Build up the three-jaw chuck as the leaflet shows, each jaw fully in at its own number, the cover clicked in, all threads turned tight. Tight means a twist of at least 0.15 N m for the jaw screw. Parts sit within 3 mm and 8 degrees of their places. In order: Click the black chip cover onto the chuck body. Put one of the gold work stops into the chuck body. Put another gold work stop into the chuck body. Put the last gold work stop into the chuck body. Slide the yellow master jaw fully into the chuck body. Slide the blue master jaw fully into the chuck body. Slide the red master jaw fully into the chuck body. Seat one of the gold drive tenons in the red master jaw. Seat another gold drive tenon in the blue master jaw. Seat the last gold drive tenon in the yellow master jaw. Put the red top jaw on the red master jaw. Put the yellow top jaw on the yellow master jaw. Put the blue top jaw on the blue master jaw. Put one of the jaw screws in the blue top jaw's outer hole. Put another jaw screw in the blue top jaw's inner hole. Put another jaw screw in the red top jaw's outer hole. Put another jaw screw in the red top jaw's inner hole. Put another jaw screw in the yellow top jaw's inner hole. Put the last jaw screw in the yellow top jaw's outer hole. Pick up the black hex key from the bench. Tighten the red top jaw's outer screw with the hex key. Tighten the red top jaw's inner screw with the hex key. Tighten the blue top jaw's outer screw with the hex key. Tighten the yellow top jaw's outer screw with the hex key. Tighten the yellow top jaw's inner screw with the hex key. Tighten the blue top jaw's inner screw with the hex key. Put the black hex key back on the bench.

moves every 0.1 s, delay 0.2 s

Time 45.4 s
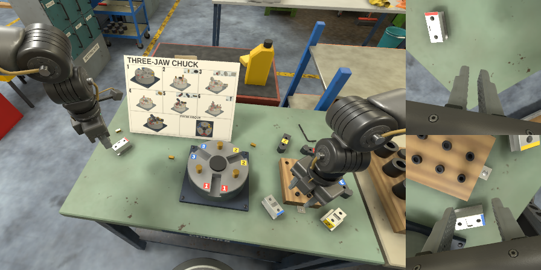C552 R571640303499600500548500412049e625542308 L427622337500600500553500415014e378529308

R543510483500497500500
R534508487500498500500e530512454
R526506491500498499500
R516504494
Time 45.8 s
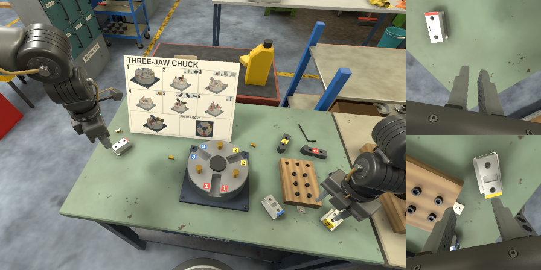C552 R592645295499600500553500415049e646548282 L427622337500600500553500415014e378529308

R507501498
hold
hold
hold
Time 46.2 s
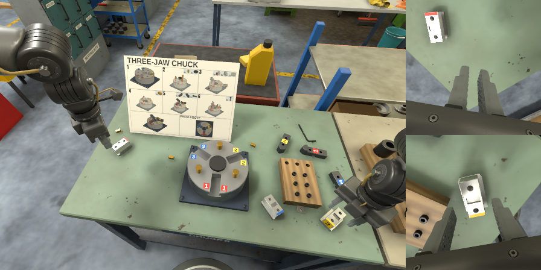C552 R598646293500600500554500416049e649550277 L427622337500600500553500415014e378529308

R501505500
R501510500
R502514500
R501514500
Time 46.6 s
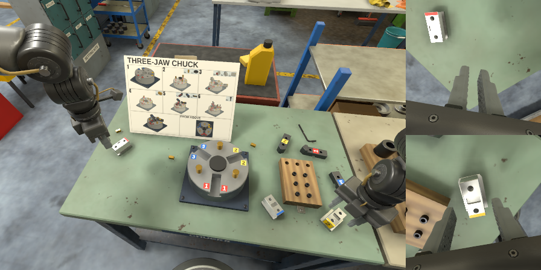C552 R598647293500600500554500416049e649551277 L427622337500600500553500415014e378529308

R500514500
R500513500
R500508500
hold
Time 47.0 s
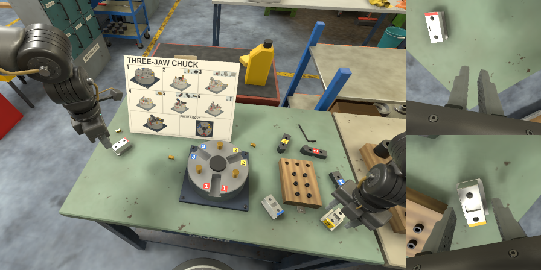C552 R598653293500600500554500416049e649554278 L427622337500600500553500415014e378529308

hold
R500500500500500500460
R500500500500500500460
R500500500500500500460
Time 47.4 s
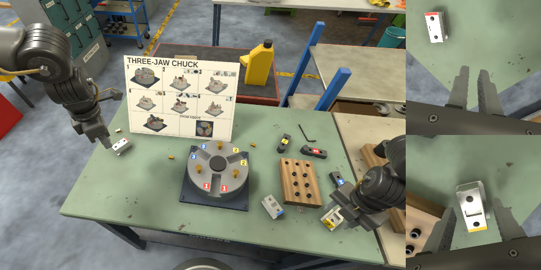C552 R598654293500600500554500416049e649554278 L427622337500600500553500415014e378529308

R499500500500500500469
hold
hold
hold
hold
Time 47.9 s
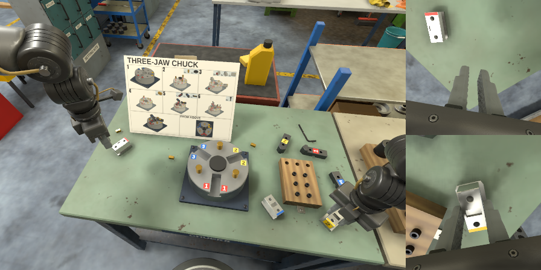C552 R598654293500600500554500416028e649554278 L427622337500600500553500415014e378529308

R500493500
R500484500
R500473500
R498464501501498500500
R491463507500487500500
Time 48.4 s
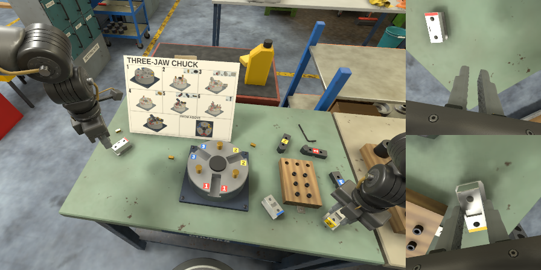C552 R598650293500600500554500416028e649552276 L427622336500600500553500415014e378529308

R483467516500474500500
R475479524500462500500
R471491528500456500500
R469498528500454500500
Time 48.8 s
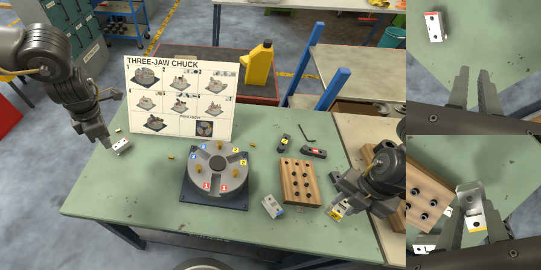C552 R593638298500600500576500435028e646546283 L427621337500600500553500415014e378529308

R470499527500455500500
R471498526500456501500e473495533
R472498526500455501500e473495530
R472498526501455500500e471497529
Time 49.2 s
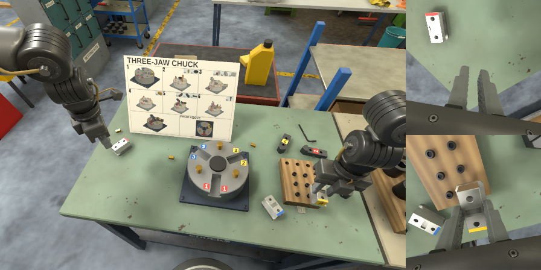C552 R583638307500600500599500483028e638545294 L427622336500600500553500415014e378529308

R471498527501455500500e472498527
R471498527500455500500e470497526
R471498527500456500500e470496524
R471498526500455500500e469495523
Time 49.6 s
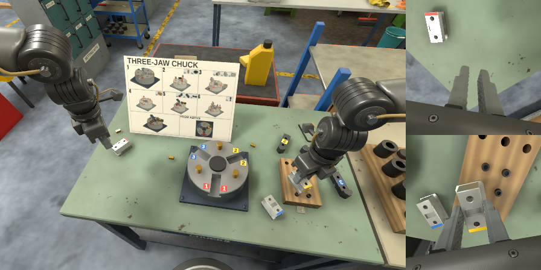C552 R571638319500600500588500548028e624544308 L427622336500600500553500415014e378529308

R471498526501455500500e471497520
R472497526500455501500e470496518
R471498526500456501500e470496517
R471498527500456500500e469494517
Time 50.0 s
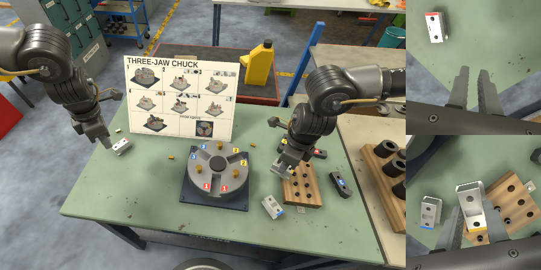C552 R561637328500600500552500586028e615543315 L427622337500600500553500415014e378529308

R472499526501456500500e466495516
R475498523501460500500e469494513
R479498519500466500500
R484498514500475500500
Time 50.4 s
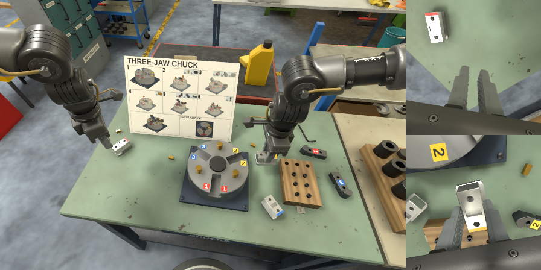C552 R549639339500600500490500599028e600542322 L427623336500600500553500415014e378530308

R489497510500482500500
R494498505501490500500
R498498502
hold
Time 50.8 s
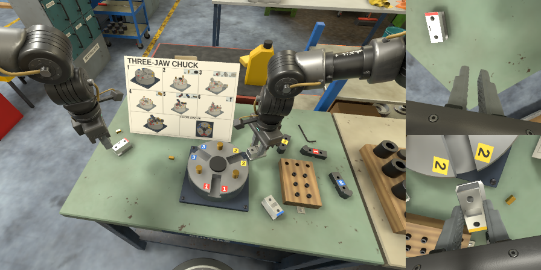C552 R544638343500600500464500593028e595541324 L427622336500600500553500415014e378529308

hold
hold
R499501499499500501500
R497503498
R495504497
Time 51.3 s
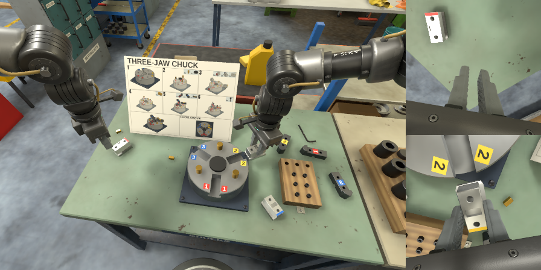C552 R544638344500600500463500593028e594541325 L427622336500600500553500415014e378529308

R493502497
R492501496
R492499496
R495498497
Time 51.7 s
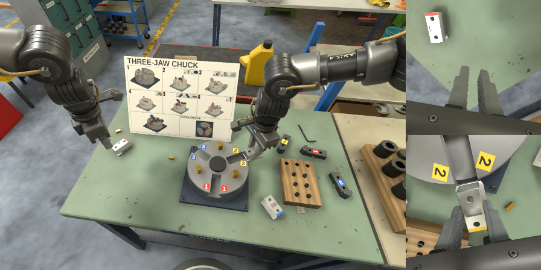C552 R541640343499600500463500593028e592542325 L427622336500600500553500415014e378529308

hold
hold
R495498498
R490498496
R483498493
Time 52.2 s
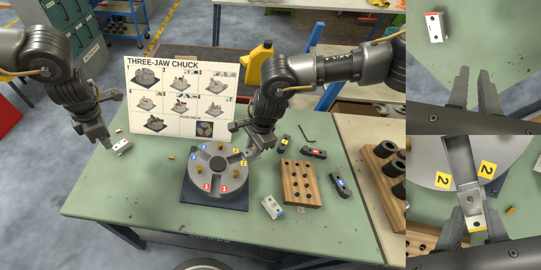C552 R540640342499600499463500593028e592543326 L427622336500600500553500415014e378529308

R479498491
R475498490
R476498490
R481498492
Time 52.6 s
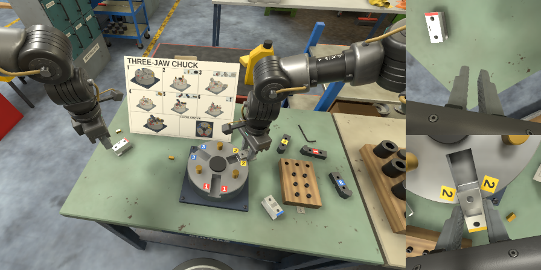C552 R533640340499600499463500593028e585543327 L427622336500600500553500415014e378529308

R486498494
R492498496
hold
hold
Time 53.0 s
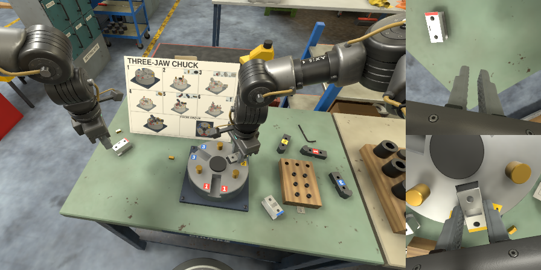C552 R526640337500600500463500593028e580544328 L427622336500600500553500415014e378529308

hold
hold
hold
R499498499
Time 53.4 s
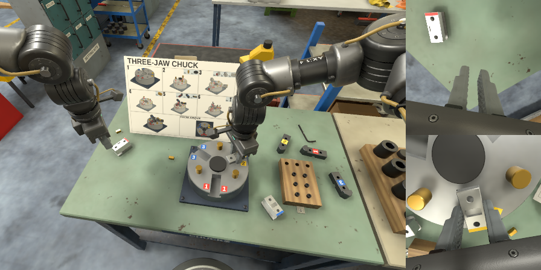C552 R526640337500600500463500593028e580544328 L427622336500600500553500415014e378529308

hold
hold
R499499499500500500510
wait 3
R501498500 L498500500500499500500
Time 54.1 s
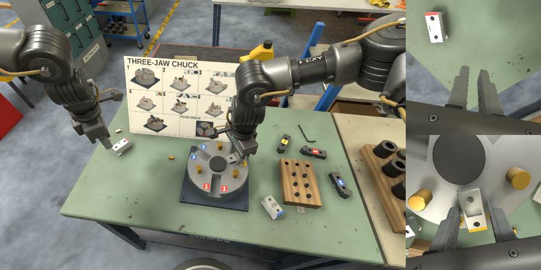C552 R526640337500600500463500593038e580544329 L427622337500600500553500415014e378529308

R501492500 L495500500500498500500
R503487497500504500512 L489500500500496500500
R507485491500510500500 L483499500500494500500
R513488483500520500500 L479499500500492500500
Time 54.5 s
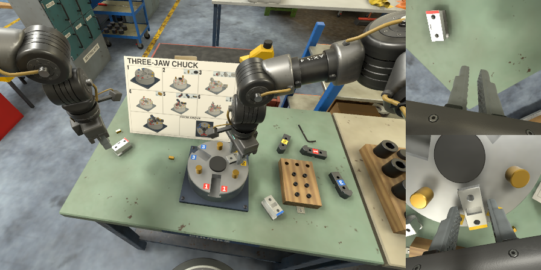C552 R526638336500600500464500593043e580542328 L425622336500600500555500416014e377530307

R520494475500530500500 L479499499500492500500
R525499469500538500500e526501493 L481500500500493500500
R528503466500540500500e526503493 L486500500500495501500e492498492
R527505467500540500500e522498493 L491500500500497501500
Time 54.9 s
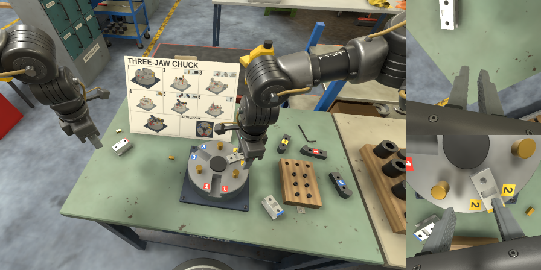C552 R532634330499600500492500600050e586541327 L418622337501600500562500422014e373530304

R527509467500541500500e520497494 L496498500500498500500
R526514467499541500500e517504494
R526518467499540500500
R524520469499537500500
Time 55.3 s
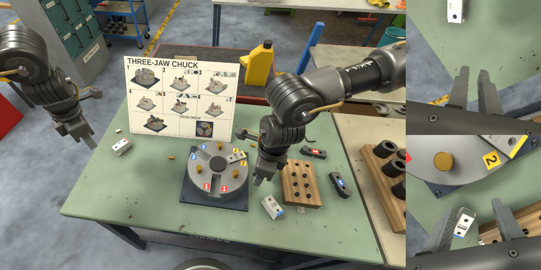C552 R543638315499600501551500586050e597541324 L414622337500600500566500425014e370530302

R522519473500532499500
R517515479500525499500
R512511485500519500500
R507507490500513500500
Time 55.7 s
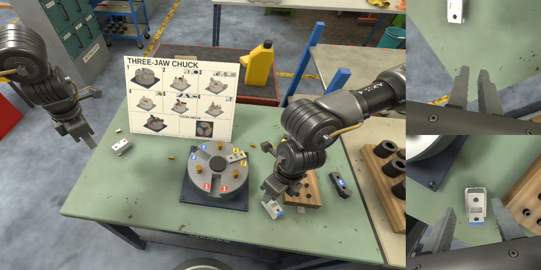C552 R552645305500600500582500557050e603548322 L414622337500600500566500425014e370530301

hold
hold
R500500500
hold
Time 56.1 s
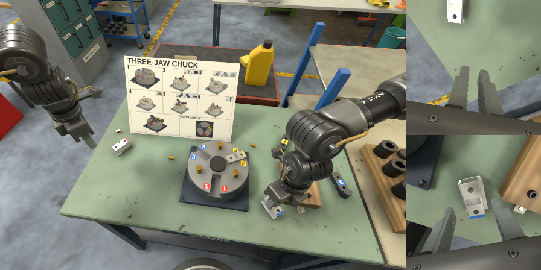C552 R554647302500600500588500547050e604551321 L415622337500600500566500425014e370530302

L500500500
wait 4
R500505500
R501510500500501500500
R501514499
R501514499
R500514499
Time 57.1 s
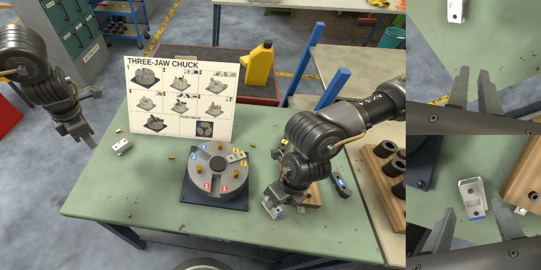C552 R554649302500600500589500546050e605554321 L415622337500600500566500425014e370530302

R500513500
R500509500
hold
hold
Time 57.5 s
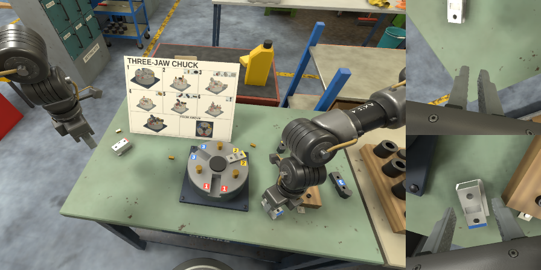C552 R554655302500600500589500546050e605558321 L415622337500600500566500425014e370530302

R500500500500500500460
R500500500500500500460
R500500500500500500460
R500500499500500500460
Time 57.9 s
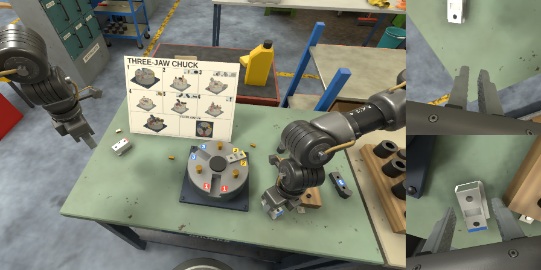C552 R554655302500600500589500546040e605558321 L415622337500600500566500425014e370530302

hold
hold
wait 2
R499493500e499491502
R498485501500502500500e496484503
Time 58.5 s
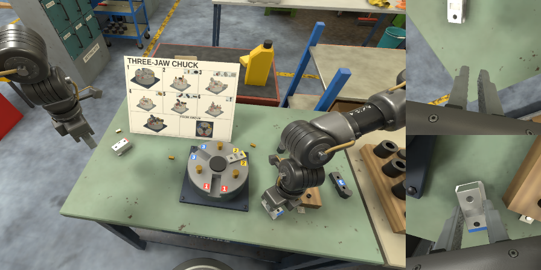C552 R554655302500600500589500546028e605558320 L415622337500600500566500425014e370530302

R494473505500507500500e494473505
R489465508500512500500e490468505
R483454512500517500500e487458505
R480450513500521500500e483453503
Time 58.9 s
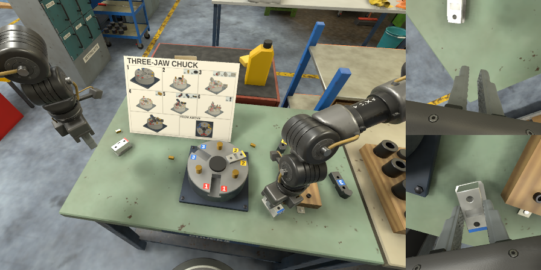C552 R552649303500600500591500541028e603554321 L414622337500600500566500425014e370530301

R479445515500523500500e484446500
R478446516500524500500e485448497
R475447519501527500500e483449495
R472451520501531500500e481457495
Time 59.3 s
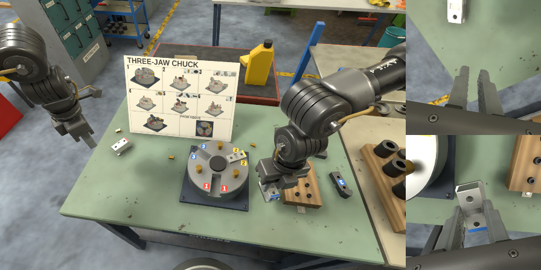C552 R544627309500600500599500510028e597531322 L415622337500600500566500425014e370530301

R468458523501535500500e478466497
R464466525500539500500e472474499
R461476528500542500500e468484503
R460483529500544500500e466491505
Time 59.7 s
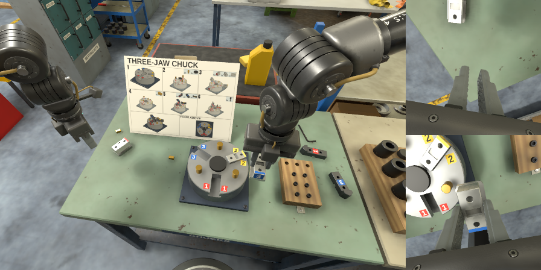C552 R534612316500600500596500473028e591520321 L414622337500600500566500425014e370530302

R461490529501544500500e464498506
R461495528501543500500e464504507
R461498527501543500500e461500504
R461499527501543501500e459497501
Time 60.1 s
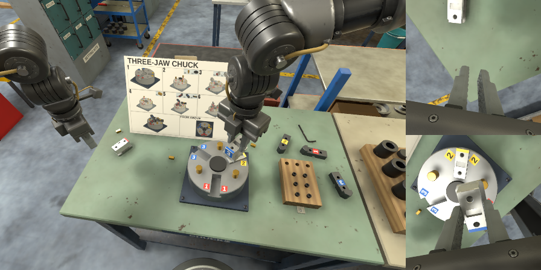C552 R517607328501600500560500420028e574516323 L415622337500600500566500425014e370530301

R462498528501543500500e459500501
R461498528501543500500e460508502
R461501528500543500500e456507499
R461507528500543501500e454509497
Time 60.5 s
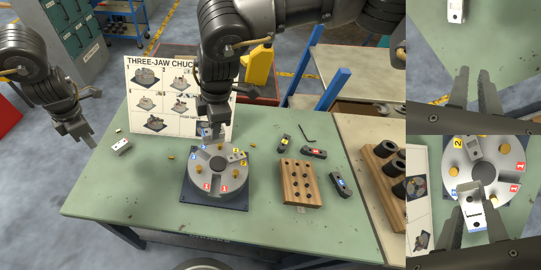C552 R504607338500600500514500401028e562516324 L415622337500600500566500425014e370530301

R463517527501541501500e455518498
R467528524501537500500
R475542518501529500500
R484550512501519500500
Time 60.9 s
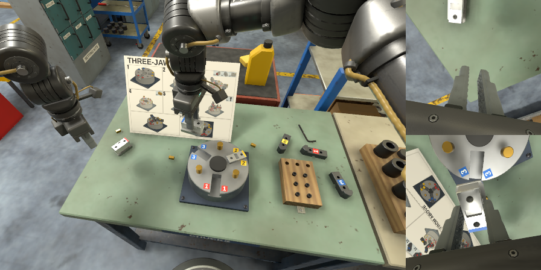C552 R488613349500600500453500412028e541524323 L415622337500600500566500425014e370530301

R493549505500510500500
R498543502
R501532500
R501523499
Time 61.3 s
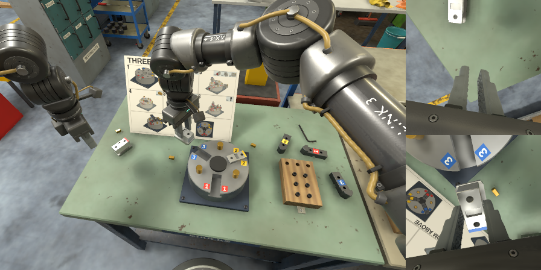C552 R483631353500600500438500422028e533540324 L415622336500600500566500425014e370530301

R501511499
hold
hold
R500498499
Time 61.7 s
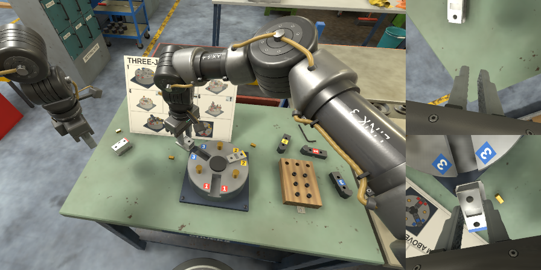C552 R483638353500600500438500422028e532544324 L415622337500600500566500425014e370530301

hold
R500500498
R502503497
R503504495
R505503494501500501500
R506501494
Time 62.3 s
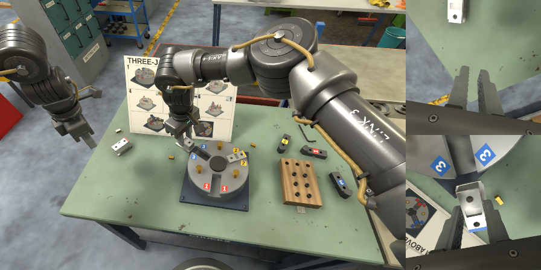C552 R484639352500600500438500421028e533545324 L415622337500600500566500425014e371530301

R508499494
R506498495
hold
R501498499
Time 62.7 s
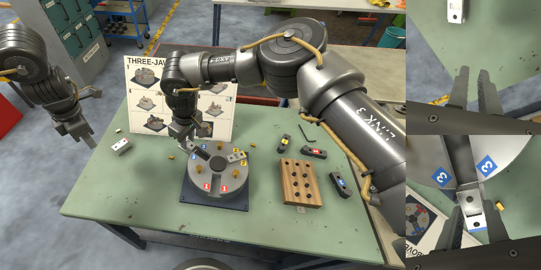C552 R486640350499600501438500421028e537545326 L414622337500600500566500425014e370530301

hold
hold
R504498496
R509498493
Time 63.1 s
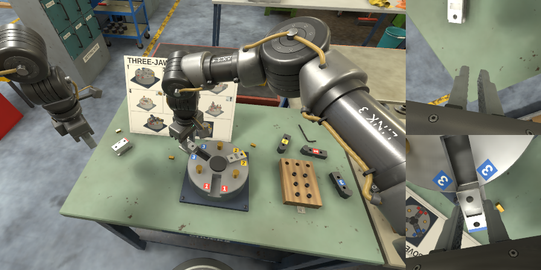C552 R486640350499600500438500421028e538545326 L415622337500600500566500425014e370530301

R515498488
R518498485
R520498484
R520498484
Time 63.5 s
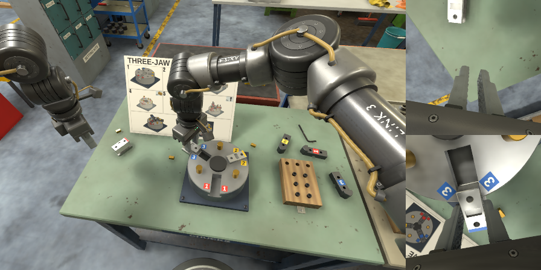C552 R491640346499600501438500422028e544545328 L415622337500600500566500425014e370530301

R517498486
R513498489
hold
hold
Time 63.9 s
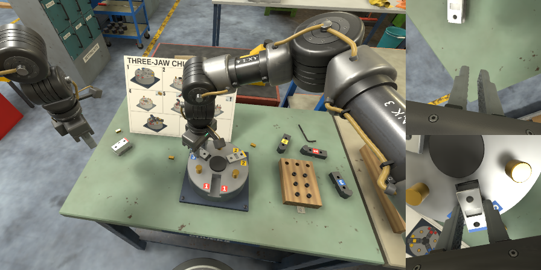C552 R497640341499600501438500421028e552544329 L414622337500600500566500425014e370530301

R501498499
hold
hold
R501500499500500500510
hold
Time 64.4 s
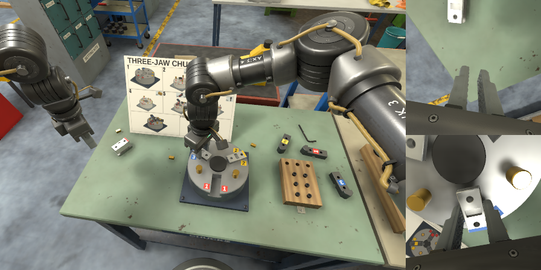C552 R498640341499600501438500422028e553544329 L415622337500600500566500425014e370530301

hold
R500500499
R500497500 L500501501500497500536
R500491500 L500502502500492500500
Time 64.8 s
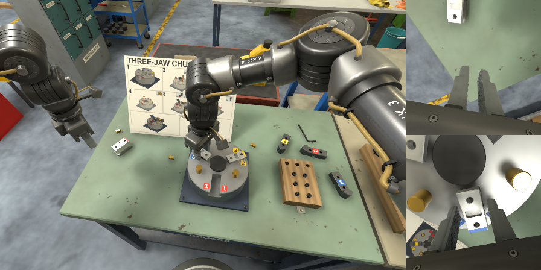C552 R498640341499600501438500422038e553544329 L415622337500600500566500425014e370530302

R504484500500499499500 L501504504500485500500
R512479499500497499500 L502506505500477500500
R524476499500495500500 L502508507500469500500
R536475498499492500500e537476499 L503510508500462500500
